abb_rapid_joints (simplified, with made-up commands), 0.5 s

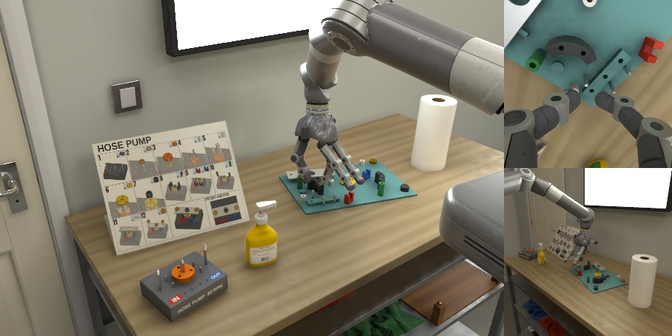R joints -33 69 -49 81 35 78 102, 661 68 907, -14 9 -99, -89 -44 8, 16, tips 0 -21 176, 30 123 158, 0 19 178, -30 124 157. Torso joints 875. Base. Camera -308 716 1535, 80 -38 -46, -44 -90 -1
MoveAbsJ [-33.5,68.5,-48.6,80.8,35.3,78.1,102.5], v10, fine, tool0;
g_MoveTo 16.5;
Set_thumb [0.0,-21.0,175.5];
Set_index [30.3,123.3,158.4];
Set_middle [0.0,18.7,178.0];
Set_ring [-30.3,124.4,157.0];
Set_torso [875.2];
Set_base [0.0,0.0,0.0];

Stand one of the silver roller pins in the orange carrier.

MoveAbsJ [-32.8,70.9,-47.5,79.9,37.3,76.2,102.7], v60, fine, tool0;
g_MoveTo 17.2;
Set_thumb [0.0,-21.5,175.7];
Set_index [30.3,125.2,157.1];
Set_middle [0.0,19.1,178.1];
